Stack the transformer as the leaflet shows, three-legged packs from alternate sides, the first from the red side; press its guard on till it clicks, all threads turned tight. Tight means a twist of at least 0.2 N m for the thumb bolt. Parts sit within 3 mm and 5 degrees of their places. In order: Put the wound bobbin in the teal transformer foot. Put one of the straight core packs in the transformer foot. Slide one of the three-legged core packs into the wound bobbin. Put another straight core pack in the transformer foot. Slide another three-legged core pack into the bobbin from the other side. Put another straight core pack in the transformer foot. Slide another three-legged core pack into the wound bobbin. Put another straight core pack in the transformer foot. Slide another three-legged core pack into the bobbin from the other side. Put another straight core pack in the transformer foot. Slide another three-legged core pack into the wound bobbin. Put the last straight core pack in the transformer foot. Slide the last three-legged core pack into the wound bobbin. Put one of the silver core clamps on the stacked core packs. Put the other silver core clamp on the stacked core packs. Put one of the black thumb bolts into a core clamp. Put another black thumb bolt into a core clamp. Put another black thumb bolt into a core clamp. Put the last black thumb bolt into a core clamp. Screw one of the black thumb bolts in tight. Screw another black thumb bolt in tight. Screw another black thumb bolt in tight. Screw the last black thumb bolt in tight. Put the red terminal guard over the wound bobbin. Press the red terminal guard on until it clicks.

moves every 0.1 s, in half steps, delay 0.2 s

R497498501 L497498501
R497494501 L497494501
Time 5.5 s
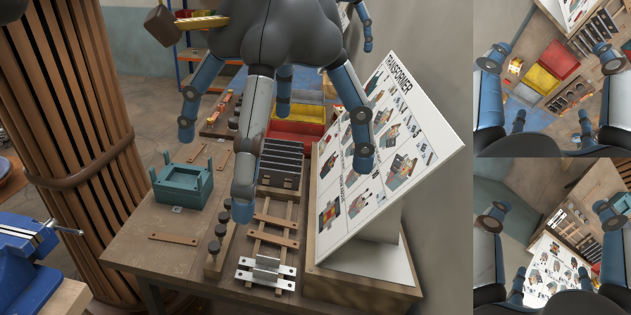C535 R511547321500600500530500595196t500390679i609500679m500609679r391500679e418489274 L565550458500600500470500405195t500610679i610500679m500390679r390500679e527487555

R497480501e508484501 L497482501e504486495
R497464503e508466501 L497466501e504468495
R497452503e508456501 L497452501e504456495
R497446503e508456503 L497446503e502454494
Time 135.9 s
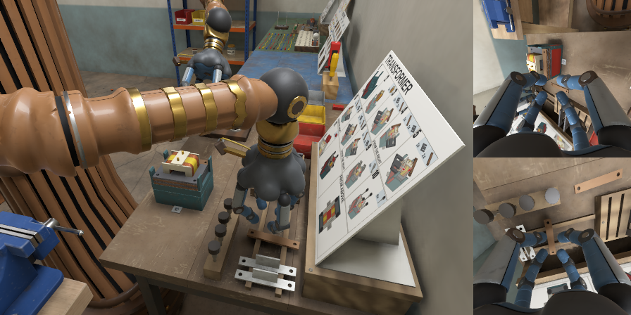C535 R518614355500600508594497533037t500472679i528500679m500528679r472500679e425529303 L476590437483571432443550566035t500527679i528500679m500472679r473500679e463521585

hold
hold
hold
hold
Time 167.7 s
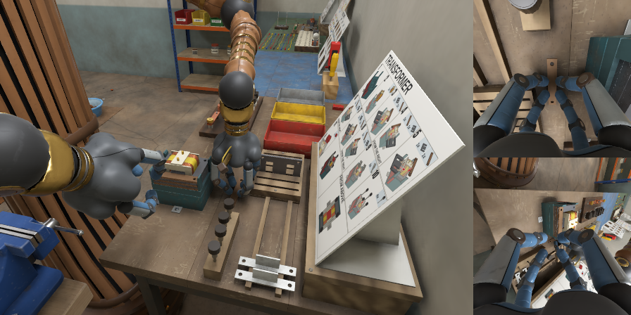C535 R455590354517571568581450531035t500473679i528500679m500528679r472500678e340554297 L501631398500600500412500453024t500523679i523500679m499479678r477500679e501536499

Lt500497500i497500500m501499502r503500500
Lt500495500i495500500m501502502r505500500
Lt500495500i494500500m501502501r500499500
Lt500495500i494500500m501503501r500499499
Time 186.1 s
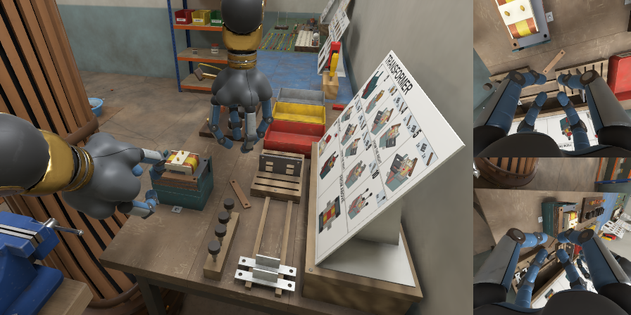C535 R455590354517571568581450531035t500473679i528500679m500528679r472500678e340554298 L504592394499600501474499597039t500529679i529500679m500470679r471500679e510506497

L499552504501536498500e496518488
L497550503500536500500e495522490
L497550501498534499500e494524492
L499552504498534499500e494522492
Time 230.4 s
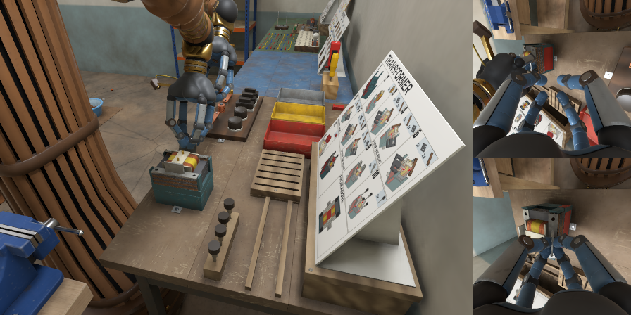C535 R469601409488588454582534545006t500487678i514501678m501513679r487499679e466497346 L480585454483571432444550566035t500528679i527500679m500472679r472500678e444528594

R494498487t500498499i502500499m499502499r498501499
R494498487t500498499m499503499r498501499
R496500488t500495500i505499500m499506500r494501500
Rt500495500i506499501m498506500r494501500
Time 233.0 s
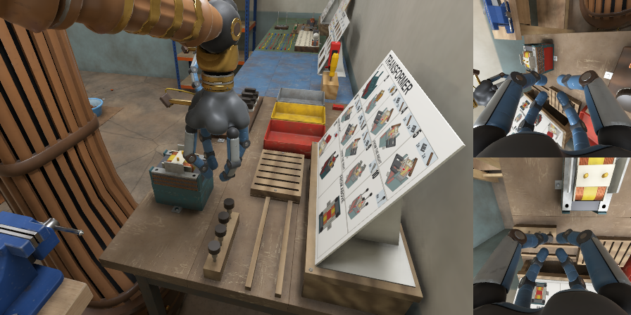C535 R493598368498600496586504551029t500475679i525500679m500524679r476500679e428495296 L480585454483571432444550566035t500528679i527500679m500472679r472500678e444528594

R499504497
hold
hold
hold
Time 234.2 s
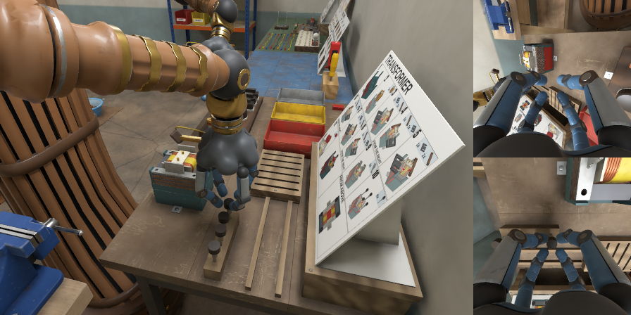C535 R496612366499600500586500551029t500475679i525500679m500524679r476500679e428504297 L480585454483571432444550566035t500528679i527500679m500472679r472500678e444527594

hold
R496498499t500502500i498500500m500498500r503500500
Rt500505500i496500500m500496500r505500500
Ri495500500m500495500r505500500
Rt500505500i495500500m500495500r505500500
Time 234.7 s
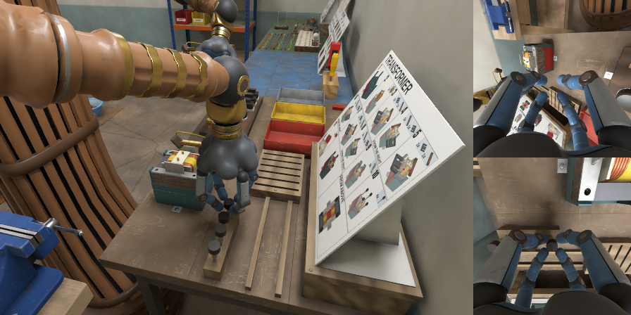C535 R496614366500600500586500551028t500476679i524500679m500524679r477500679e428505297 L480585454483571432444550566035t500528679i527500679m500472679r472500678e444528594

Rt500505500i495500500m500495500r506500500
Rt500501499i498500498m500497498r503500498
Rt500504497i493500496m500493496r507500495
Rt500507495i489500493m500489493r511500492
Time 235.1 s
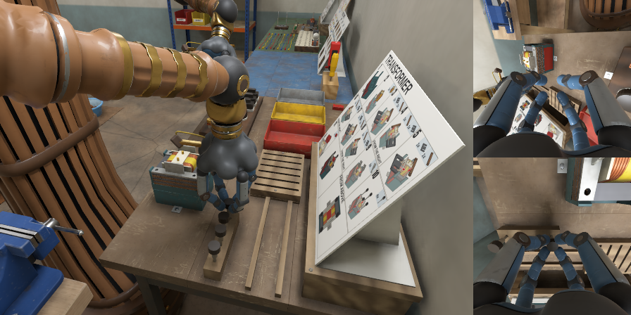C535 R497614366500600500586500551020t500481680i521500680m500520680r481500680e428505297 L480585454483571432444550566035t500528679i527500679m500472679r472500678e444528594

R499498497i488500494m500488494r512500494
R499490496m500489494
R499478496i489500495
R499462497
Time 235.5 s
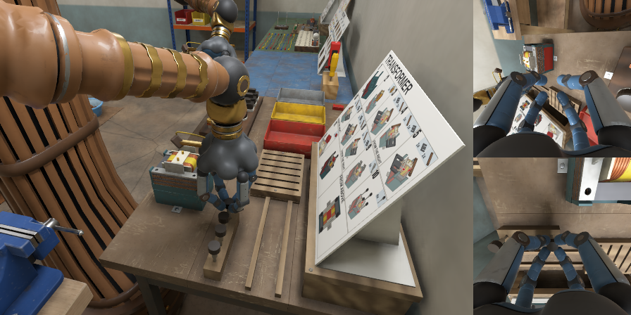C535 R497614366500600500586500551019t500481678i520500678m500519678r481500678e428505297 L480585454483571432444550566035t500528679i527500679m500472679r472500678e444528594

R498448499
R492438506e503462497
R482430515
R472420524
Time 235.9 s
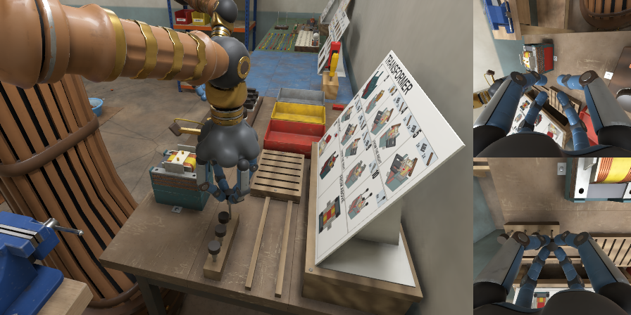C535 R496603366500600500586500551019t500481678i520500678m500519678r481500679e427499295 L480585454483571432444550566035t500528679i527500679m500472679r472500678e444528594

R465412532
R464410536e503448499
R462412537e505446504 Le505500498
R454422546e508458507
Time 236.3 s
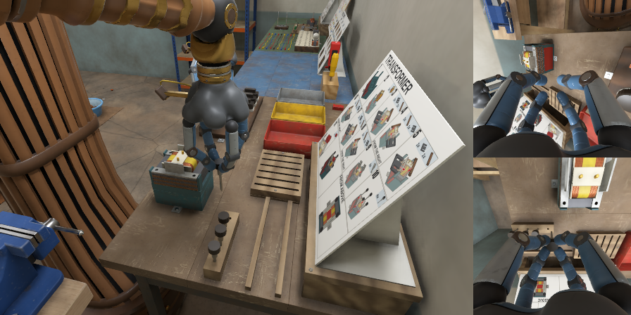C535 R490584373501600500586499551019t500481678i520500678m500519678r481500679e426488294 L480585454483571432444550566035t500528679i527500679m500472679r472500678e444528594

R446438553e511468510
R436464562e518480515
R429486571
R428496574
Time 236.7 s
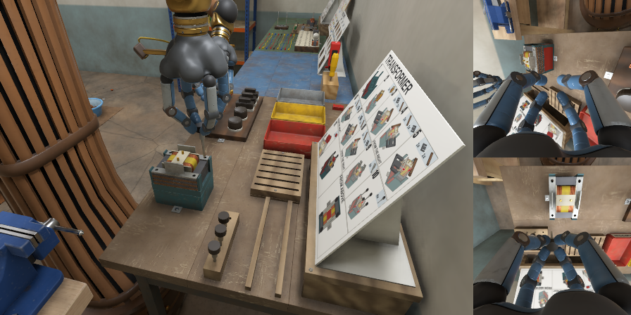C535 R480571383501600500586500551019t500481678i520500678m500519678r481500679e427481295 L480585454483571432444550566035t500528679i527500679m500472679r472500678e444528594

R428500574
R426502574e544508539
R430510569e545510541 Le504496499
R450540546e535532533
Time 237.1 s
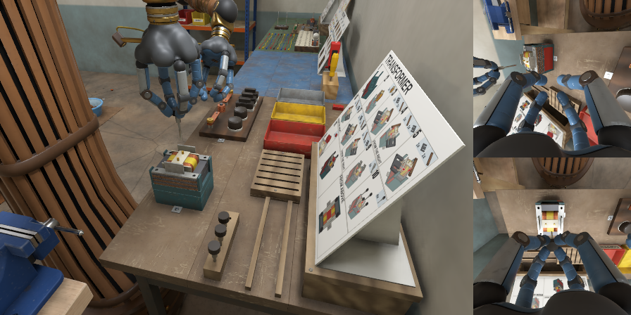C535 R463571401501600500586500551019t500481678i520500678m500519678r481500679e437481302 L480585454483571432444550566035t500528679i527500679m500472679r472500678e444528594

R472568524e521550520 Le503500497
R487564508e508546507
R496542499
R497520497
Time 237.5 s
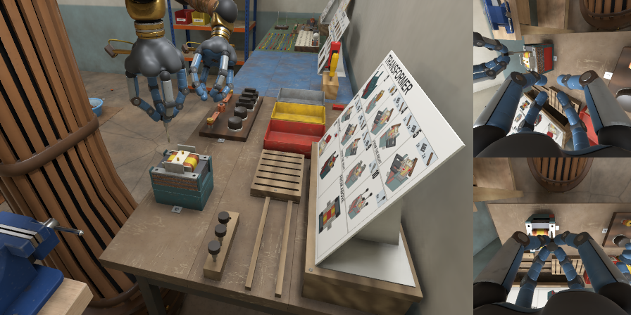C535 R456581409500600499586500551019t500481678i520500678m500519678r481500679e442487308 L480585454483571432444550566035t500528679i527500679m500472679r472500678e444527594

hold
hold
hold
hold
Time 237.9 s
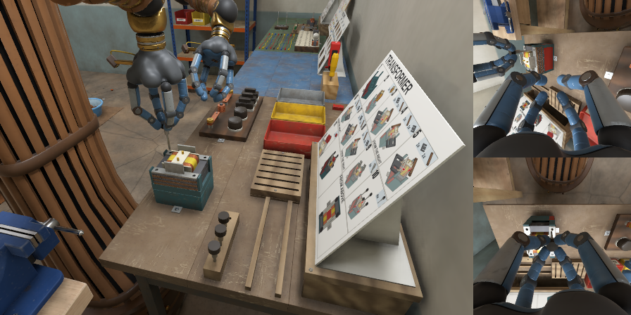C535 R455585408500600500586500551019t500481678i520500678m500519678r481500679e442491308 L480585454483571432444550566035t500528679i527500679m500472679r472500678e444527594

hold
R499506497504500501500
R499512497507500505500
R499514497
R498516499
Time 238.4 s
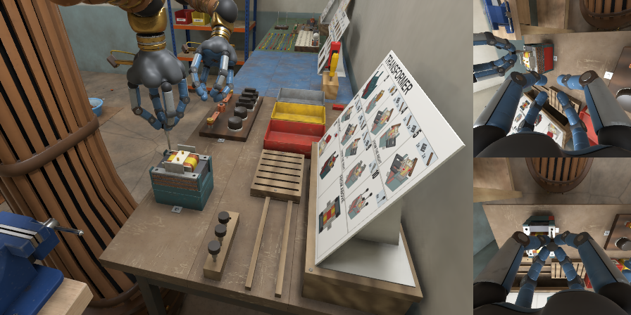C535 R456586408499600502586500551019t500481678i520500678m500519678r481500679e441493306 L480585454483571432444550566035t500528679i527500679m500472679r472500678e444527594

R496518499502500501500
R496520499
R498524499
R498528499
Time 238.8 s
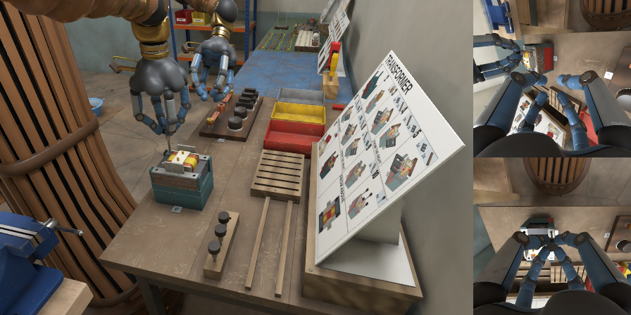C535 R456589408497600503586501552019t500481678i520500678m500519678r481500679e440495306 L480585454483571432444550566035t500528679i527500679m500472679r472500678e444527594

R496528499e502512505
R496524499
R496520499
R496518499
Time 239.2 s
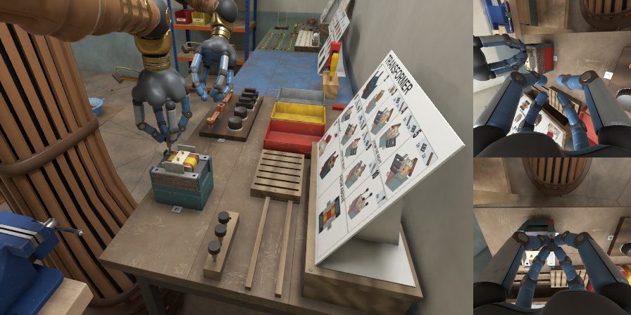C535 R456595408497600504586501551019t500481678i520500678m500519678r481500679e440499306 L480585454483571432444550566035t500528679i527500679m500472679r472500678e444527594

R499510497
hold
hold
hold
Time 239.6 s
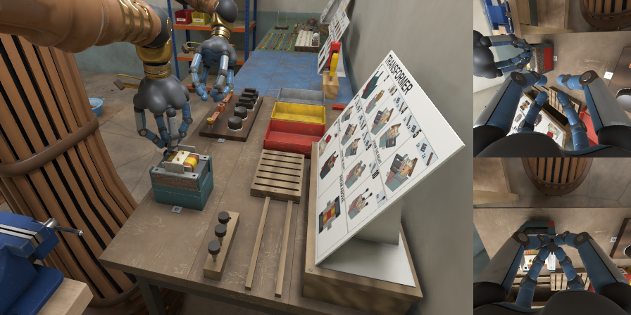C535 R456599408497600504586500551019t500481678i519500678m500519678r481500679e440501307 L480585454483571432444550566035t500528679i527500679m500472679r472500678e444527594

hold
Rt500504498i495500497m500495498r506500497
Rt500501500i499500500m500499500r501500500
Rt500499500i501500500m500501500r499500500
Rt500498500i501500500m500502500r498500500
Rt500498500i502500500m500502500r498500500
Rt500497500i503500500m500503500r497500500
hold
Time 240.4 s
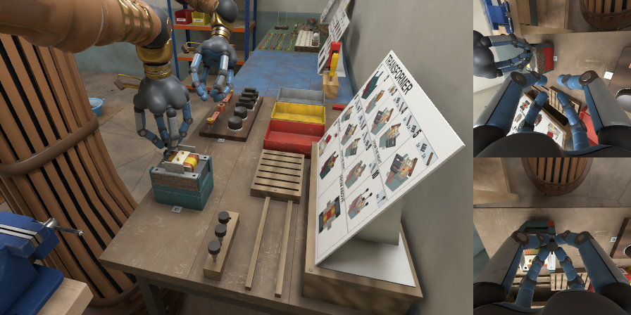C535 R456599408497600504586500551023t500478679i522499679m500521679r479499679e440501307 L480585454483571432444550566035t500528679i527500679m500472679r472500678e444527594

Rr497500500
Rm500502500
hold
R496486499t500499500
R496466499
R503446492i501501500
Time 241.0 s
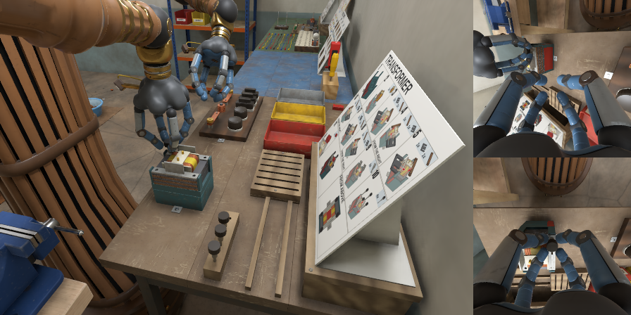C535 R456599408497600504586500551029t500476679i524499679m500524678r476499679e440501307 L480585454483571432444550566035t500528679i527500679m500472679r472500678e444527594

R512436479498500499500e492448487
R525448458
R545476433498500499500
R557496416
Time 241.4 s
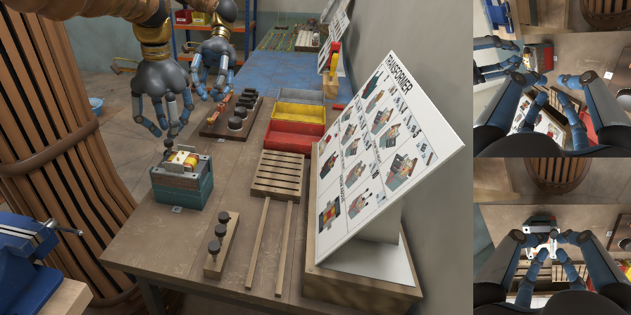C535 R458587405498600503586500552030t500475679i525500679m500524678r476499679e439494305 L480585454483571432444550566035t500528679i527500679m500472679r472500678e444527594

R561500411e456480463
R559504410499500497500
R558512412497500497500
R557522416
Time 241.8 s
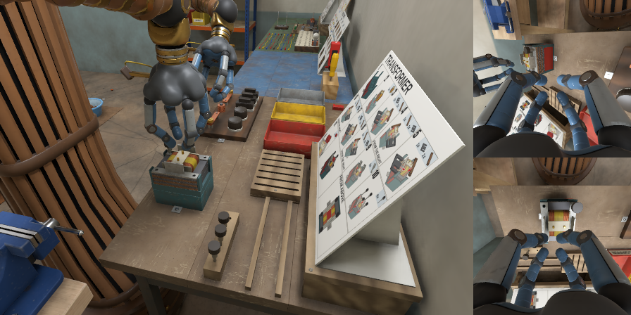C535 R471586387498600502586501551030t500475679i525500679m500524678r476499679e429488296 L480585453483571432444550566035t500528679i527500679m500472679r472500678e444527594

R554530417497500497500e479506486
R551538420
R549546426
R540546440
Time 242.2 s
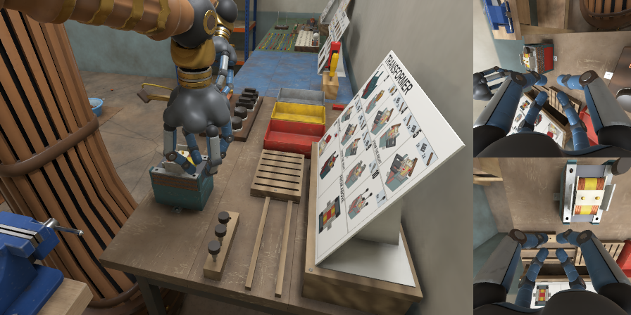C535 R486593366499600501586500552030t500475679i525500679m500524678r476499679e421489290 L480585454483571432444550566035t500528679i527500679m500472679r472500678e444527594

R525534458497500497500
R512520477
hold
hold
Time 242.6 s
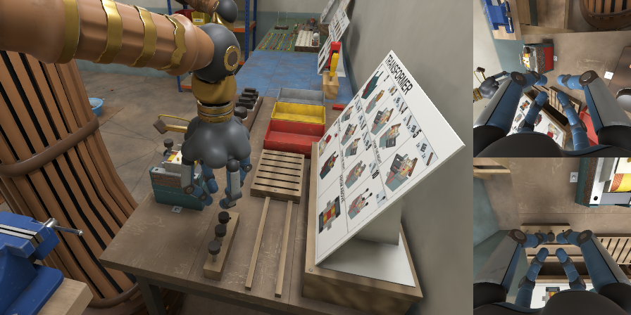C535 R492600356499600500586500552030t500475679i525500679m500524679r476499679e420494290 L480585453483571432444550566035t500528679i527500679m500472679r472500678e444527594

R497498501
hold
hold
hold
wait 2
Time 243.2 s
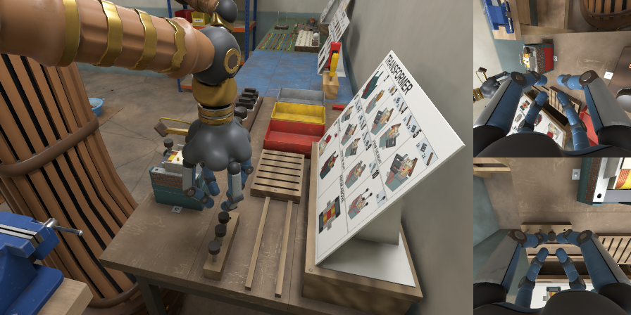C535 R493601356500600500586500552030t500475679i525500679m500524678r476499679e420494290 L480585454483571432444550566035t500528679i527500679m500472679r472500678e444527594

R497498501
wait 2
R498500499
R498502499e507498505
R501518498e510510508
R504536495e508522507
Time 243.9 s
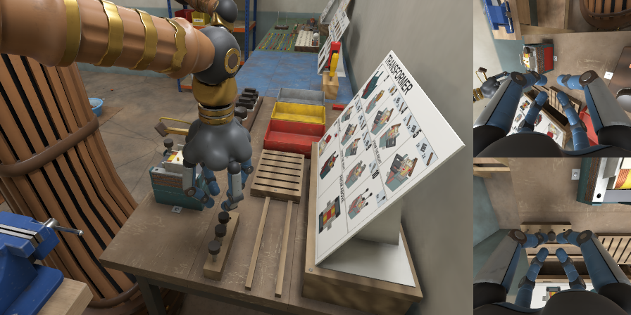C535 R493601356500600500586500552030t500475679i525500679m500524679r476499679e421494290 L480585454483571432444550566035t500528679i527500679m500472679r472500678e444527594

R504544495
R503540497
R500534500
R496526499
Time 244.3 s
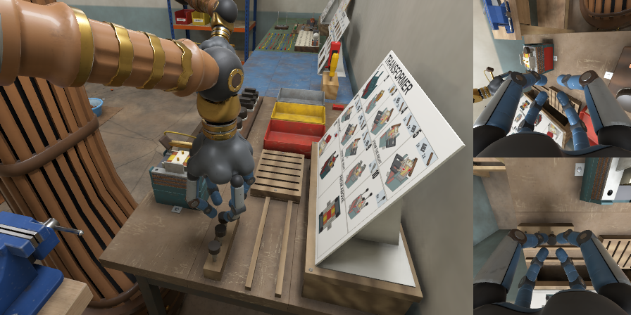C535 R494610356500600500586500552030t500475679i525500679m500524678r476499679e422499292 L480585454483571432444550566035t500528679i527500679m500472679r472500678e444527594

R496514499
hold
hold
Rt500502500i497500500m500498500r503501500
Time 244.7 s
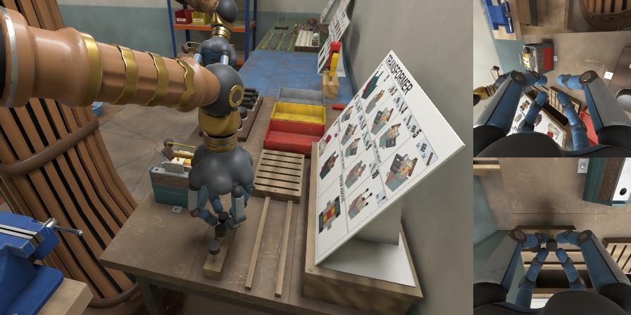C535 R494614356500600500586500552030t500475679i525500679m500524679r476499679e422502292 L480585454483571432444550566035t500528679i527500679m500472679r472500678e444527594

Rt500505500i495500500m500496500r505501500
Rr506500500
Rt500505500i495500500m500495500r506500500
Rt500505500i495500500m500495500r506500499
Rt500501500i498500499m500499500r503500499
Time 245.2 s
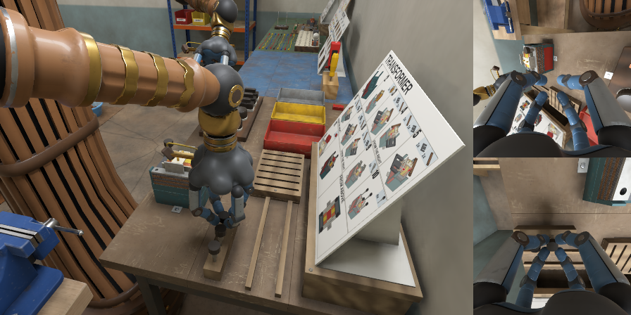C535 R494614356500600500586500552022t500480679i521500679m500521679r480500680e422502292 L480585454483571432444550566035t500528679i527500679m500472679r472500678e444527594

Rt500503498i494500496m500495497r507500496
Rt500506496i489500494m500490494r512500494
R498498499t500508495i487500493m500488493r514500492
R500488500
R501476503
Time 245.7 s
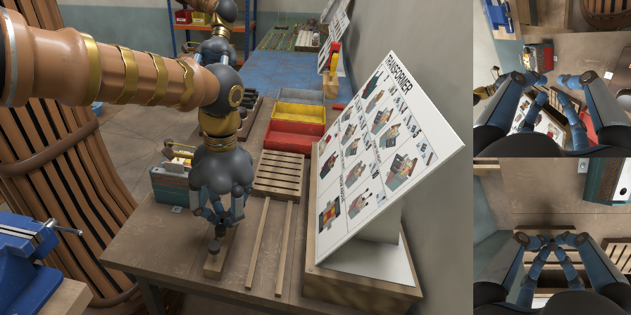C535 R494614356500600500586500552020t500481679i520500679m500520679r481500680e422502292 L480585454483571432444550566035t500528679i527500679m500472679r472500678e444527594

R499460502r512500493e504474499
R496444501e501462496
R487430506e498458495
R478422516e491454490
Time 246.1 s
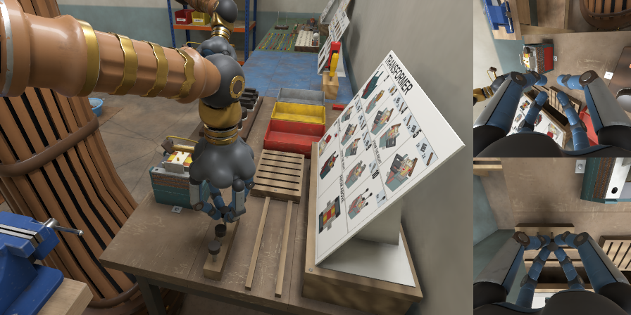C535 R494607356500600500586500552019t500481678i520500679m500519678r482500679e422496291 L480585453483571432444550566035t500528679i527500679m500472679r472500678e444527594

R469412523e492452493
R460408529e490448492 Le505502498
R452410534e487450494
R443418542e491450497
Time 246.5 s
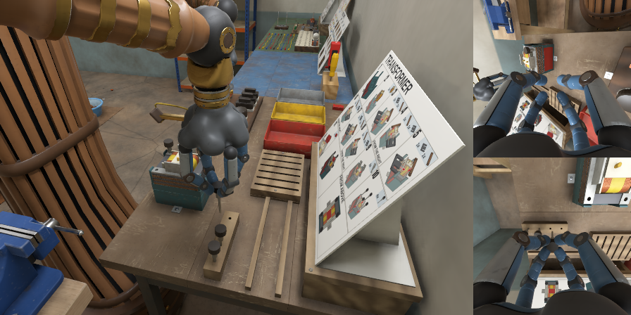C535 R489589360501600499586500552019t500481678i520500679m500519678r482500679e419484289 L480585453483571432444550566035t500528679i527500679m500472679r472500678e444527594

R432434548e494458500
R423452556e501472504
R417472562e505488504
R414486563e514496509
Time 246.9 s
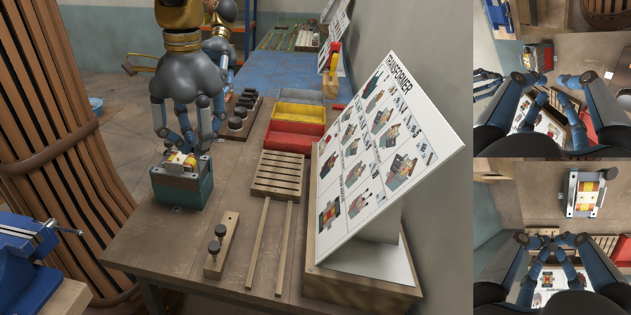C535 R476573370501600499586499552019t500481678i520500679m500519678r482500679e417475288 L480585454483571432444550566035t500528679i527500679m500472679r472500678e444527594

R412496565e523502514
R415508562e528510516
R437540546e532534517
R463568527e526556511
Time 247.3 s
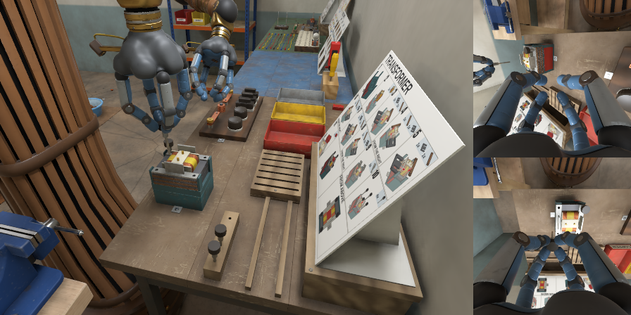C535 R460570382501600499586500552019t500481678i520500679m500519678r482500679e419474290 L480585454483571432444550566035t500528679i527500679m500472679r472500678e444527594

R483566511e515550505
R493546502
R494520498
hold
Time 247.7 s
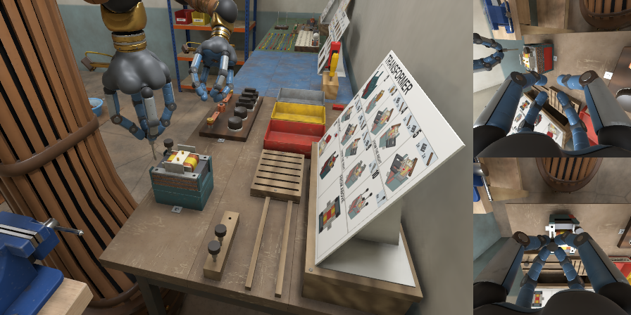C535 R451583389500600499586500552019t500481678i520500679m500519678r482500679e425484293 L480585454483571432444550566035t500528679i527500679m500472679r472500678e444527594

R496498499
hold
hold
hold
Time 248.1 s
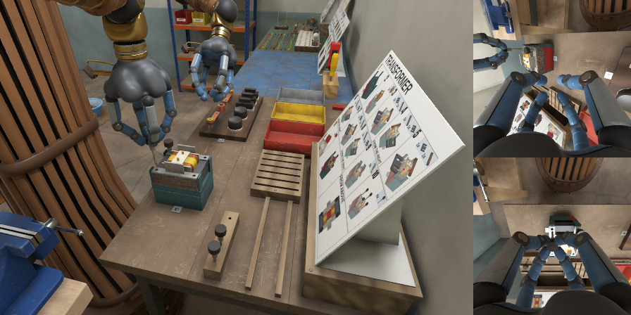C535 R451585389500600500586500552019t500481678i520500679m500519678r482500679e425485293 L480585454483571432444550566035t500528679i527500679m500472679r472500678e444527594

hold
R499508497501500503500
R499516497502500505500
R499518497
R498516499r512499494
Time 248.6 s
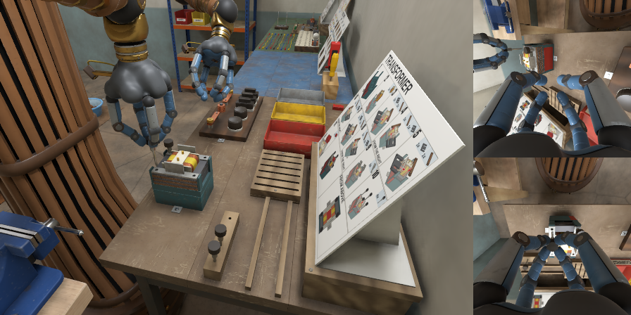C535 R451586389499600500586501552019t500481678i520500679m500519678r482500679e425485293 L480585454483571432444550566035t500528679i527500679m500472679r472500678e444527594

R496516499
R496518499
R498524499
R498528499
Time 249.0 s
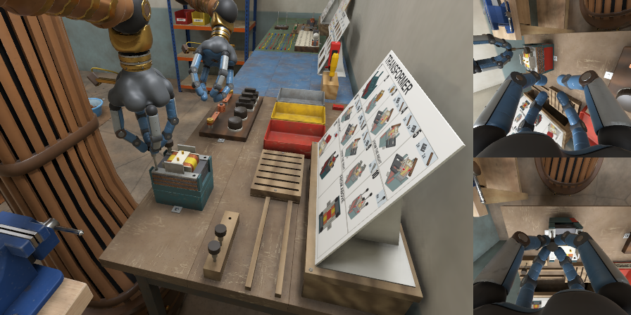C535 R451590389498600501586502552019t500481678i520500679m500519678r482500679e425489293 L480585454483571432444550566035t500528679i527500679m500472679r472500678e444527594

R498528499e505514504
R498524499
R496520499
R496516499
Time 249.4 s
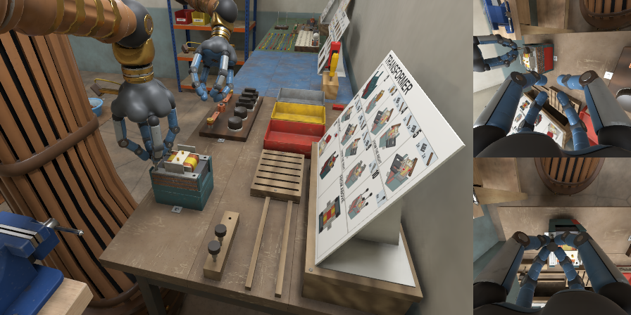C535 R451596389498600501586502552019t500481678i520500679m500519678r482500679e426493294 L480585454483571432444550566035t500528679i527500679m500472679r472500678e444527594

R498508499
hold
hold
hold
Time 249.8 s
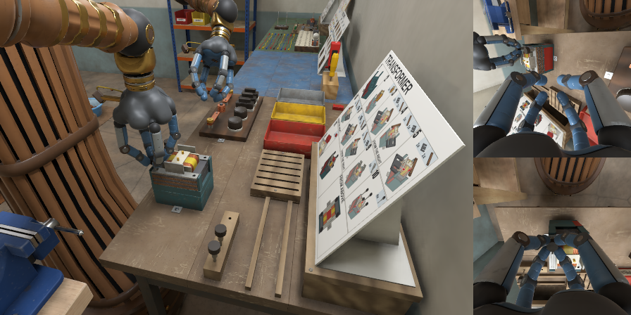C535 R451599389498600501586502552019t500481678i520500679m500519678r482500679e426495294 L480585454483571432444550566035t500528679i527500679m500472679r472500678e444527594

hold
Rt500504498i494500497m500495498r506500497
R498502499500500500500t500501500i499500500m500499500r501500500
Rt500499500i501500500m500501500r499500500
Rt500498500i502500500m500502500r498500500
Rt500498499i502500499m500502499r498500499
Rt500497500i503500500m500503500r497500500
Rt500497500
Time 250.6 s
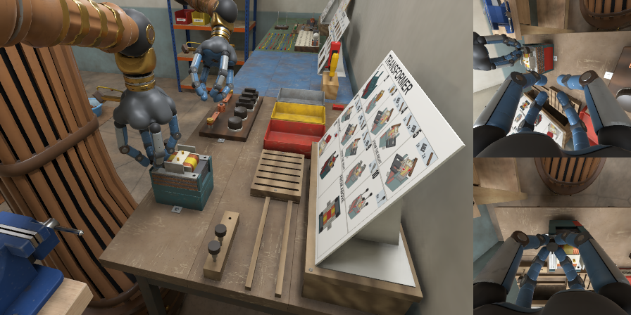C535 R451599389498600500586502552023t500478678i522500679m500521678r479499679e426495294 L480585454483571432444550566035t500528679i527500679m500472679r472500678e444527594

Rt500499500r497500500
R496488501t500499500r497500500
R496468501i501500500m500501500
R502448494
R509436486m500501501
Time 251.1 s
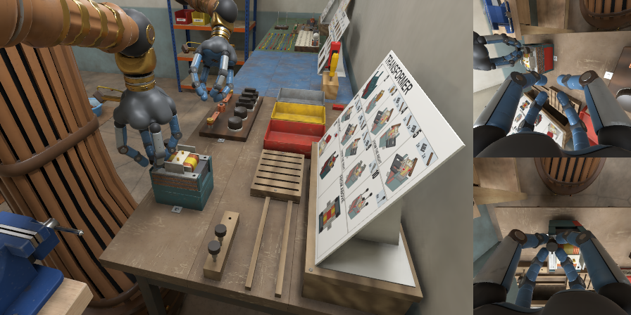C535 R451598389498600501586502552028t500476678i524500679m500523678r476499679e426493294 L480585454483571432444550566035t500528679i527500679m500472679r472500678e444527594

R525446471e479450486 Le503502497
R547474444e472462484
R563494429e464480477
R567502424501500498500e468492483
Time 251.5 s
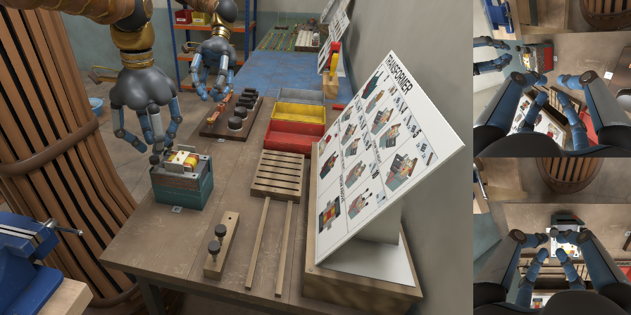C535 R454587386498600500586502552029t500476679i525500679m500524679r475499679e423485291 L480585454483571432444550566035t500528679i527500679m500472679r472500678e444527594

R564506425e474492484
R564510427499502497500
R563520429
R560532432499500497500
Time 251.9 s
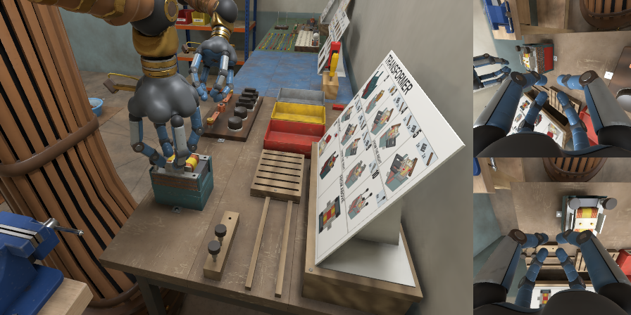C535 R469587370498600501585501552030t500476679i525500679m500524679r475499679e416482287 L480585453483571432444550566035t500528679i527500679m500472679r472500678e444527594

R557540435e502522501
R553546440
R542542451
R526534467497500497500
